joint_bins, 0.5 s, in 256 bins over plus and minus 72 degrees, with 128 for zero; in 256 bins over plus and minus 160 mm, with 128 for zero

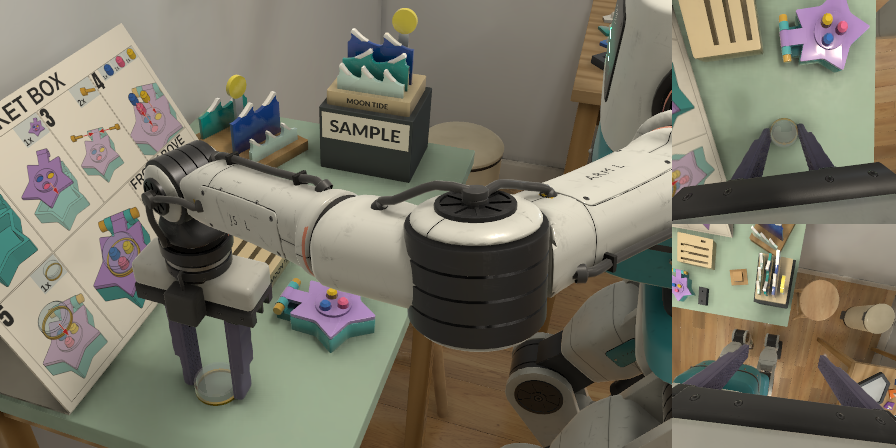R joints 140 50 -92 114 -44 108 -109, 292 -207 325, 0 0 -100, 0 -100 0, 128. L joints 101 59 -112 88 96 -77 -64, 496 381 17, 0 0 -100, -100 3 0, 49. Torso joints 288. Base. Camera 196 850 630, 26 -76 -60, -95 -32 -1

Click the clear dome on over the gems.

128 128 128 128 128 128 128 255 137 129 128 135 131 122 128 87 129 128 128 128
